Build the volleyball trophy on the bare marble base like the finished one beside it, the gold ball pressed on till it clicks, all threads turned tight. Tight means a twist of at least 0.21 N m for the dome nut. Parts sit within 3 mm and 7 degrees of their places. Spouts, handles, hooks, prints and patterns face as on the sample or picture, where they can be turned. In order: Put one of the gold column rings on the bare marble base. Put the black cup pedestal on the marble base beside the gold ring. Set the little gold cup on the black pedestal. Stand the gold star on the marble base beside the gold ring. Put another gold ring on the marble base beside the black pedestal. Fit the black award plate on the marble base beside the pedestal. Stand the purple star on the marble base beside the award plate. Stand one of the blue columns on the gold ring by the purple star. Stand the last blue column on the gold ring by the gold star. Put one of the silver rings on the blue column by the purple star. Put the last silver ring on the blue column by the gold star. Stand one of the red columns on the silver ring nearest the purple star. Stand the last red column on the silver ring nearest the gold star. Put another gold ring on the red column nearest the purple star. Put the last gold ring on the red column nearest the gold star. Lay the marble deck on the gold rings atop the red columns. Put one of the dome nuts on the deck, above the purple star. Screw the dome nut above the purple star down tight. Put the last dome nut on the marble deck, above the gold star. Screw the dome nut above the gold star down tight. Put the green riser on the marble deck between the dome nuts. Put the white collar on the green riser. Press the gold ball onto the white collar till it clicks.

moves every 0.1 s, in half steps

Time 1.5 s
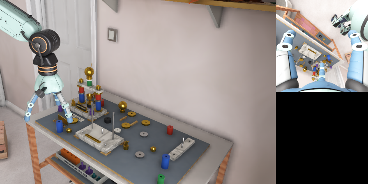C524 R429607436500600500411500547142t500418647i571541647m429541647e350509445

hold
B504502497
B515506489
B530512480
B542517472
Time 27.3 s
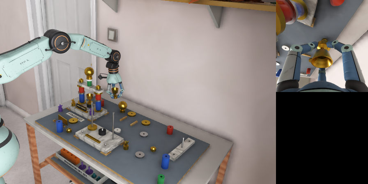C524 R476656581510599497570495571025t500479646i519511646m484510646e408565531

R530476396
R523478394
R515480393
R506484393
R499486391
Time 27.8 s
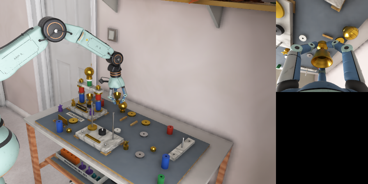C524 R480651552510599497570495571025t500479646i519511646m484510646e409548516

R490490391
R480496393
R471502395m511492494
R462510399
R454522405
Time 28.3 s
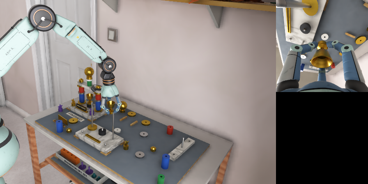C524 R473652523510599497570495571025t500479646i519511646m484509646e404535502

R447540418
R451552435
R468554462
R485546484
R495524497
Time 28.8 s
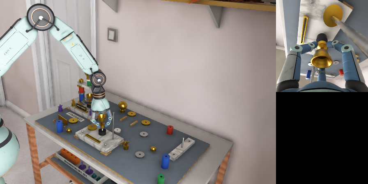C524 R464664511510599497570495571025t500479646i519511646m483509646e404534499

R498506500
hold
hold
R504506499499500504500
R506512499500500508500
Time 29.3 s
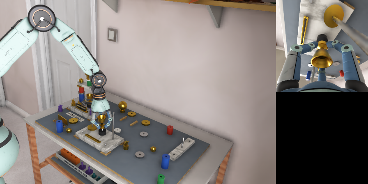C524 R464665511508600497570497571025t500479646i519511646m483509646e405535499

R504514499t500510495i489492494
R502514500500500502500
R500516500
R500516500
hold
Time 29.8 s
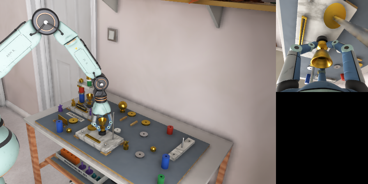C524 R465669511506600497570498571025t500479646i519511645m484509646e408538499

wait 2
R500512500t500515493i484489491m516489491
R500520500t500516492i482488490m518488489
hold
Rm517488490
R499506498t500516493
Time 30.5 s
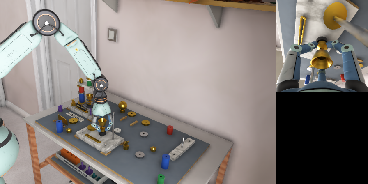C524 R465670511506600497570498571024t500479645i519510645m484509645e409539500

R499500498
hold
hold
R500502500500502500500t500513495i487490493m513491493
Rt500504498i495497498m505497498
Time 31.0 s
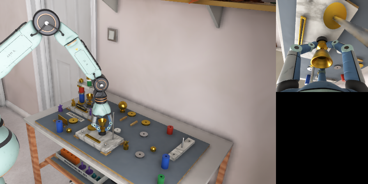C524 R465670511506600497571498570025t500479646i519510645m484509645e409538500

Rt500499500i501501500m499500500
Rt500497500i502502500m497501500
Rt500495500i504502500m496502500
Rt500488500i511506500m487507500
Rt500490501i509505501m488507501
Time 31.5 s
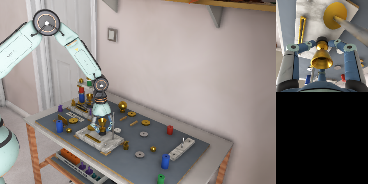C524 R465670511506600497571498570043t500469646i527515645m475514646e409539500

R500488500i505503501m492505501
R500470500
R500446500
R498424500
R500410500
